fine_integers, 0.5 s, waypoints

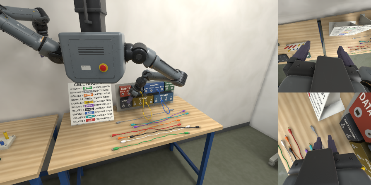R 282 -148 171, -2 53 -85, 100 3 0, 24. L 243 438 572, 10 -1 -99, 2 -100 2, 94. Base. Camera -850 -263 714, 93 2 -38, 2 -100 0
28210,-14752,17111,-18743,-19302,-5303,2356,24263,43803,57216,31227,272,1599,9400,0,0,0

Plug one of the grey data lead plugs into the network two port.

20001,-7310,5153,-14315,-22160,-4082,2356,24256,43807,57237,31214,270,1605,9400,-1,1,0
